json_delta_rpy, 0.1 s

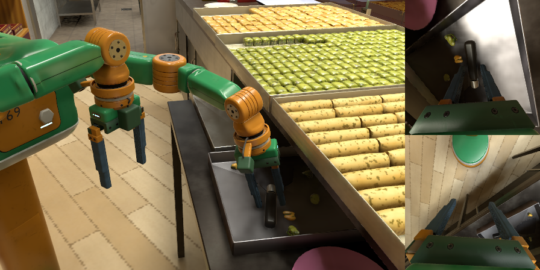R 325 54 136, 0 0 -100, 0 100 0, 80. L 542 246 26, 26 14 -96, -88 -36 -30, 38. Camera 744 -302 514, -49 72 -50, 83 56 0

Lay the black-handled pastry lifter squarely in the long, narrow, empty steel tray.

{"left": {"position": {"x": -0.3, "y": 0.2, "z": -1.0}, "grip": 0.00}}
